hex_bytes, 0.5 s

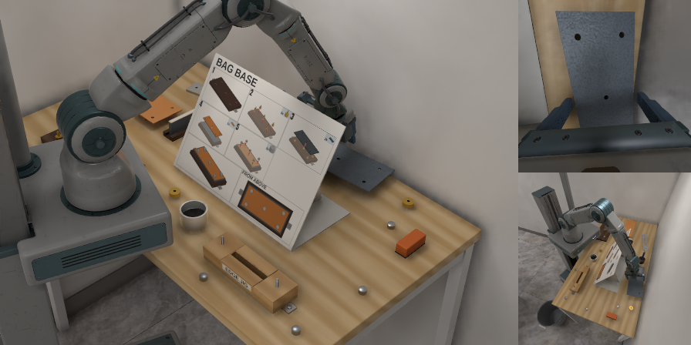R 191 1153 1551, 16 97 20, 63 -26 73, 110. Base. Camera 1202, 0 62 79, 100 0 0

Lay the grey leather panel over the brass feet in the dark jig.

80182B8E38AF7F97FC000800800800
